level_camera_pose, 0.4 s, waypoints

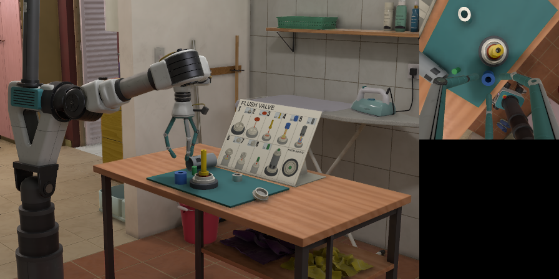R -96 554 2203, 1 100 0, -66 0 -75, 56, tips 0 -35 199, 30 17 200, -30 17 200. Base. Camera 671, 0 22 98, 100 0 0
R476639801501600500434500425056t500500500i500500500m500500500 B500500500

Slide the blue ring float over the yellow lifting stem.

R473653802500600501428501431057i500501500m500501500
